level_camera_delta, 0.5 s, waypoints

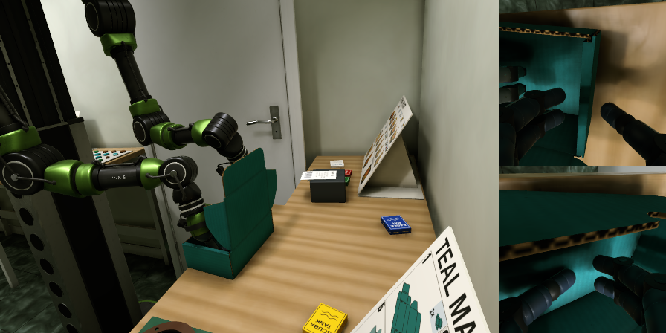R -103 422 679, 46 80 37, 23 -52 83, 17, tips 0 -16 144, 12 18 147, -12 18 146. L -51 376 779, 5 97 -24, 51 18 84, 34, tips 0 26 145, 12 -25 147, -12 -25 147. Base. Camera 1247, -4 31 95, 99 13 0

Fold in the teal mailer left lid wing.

R497512501501500501534t500466504i500500500m500500500 L549420535437519522524t500514500i500486500m500486500 B500500500
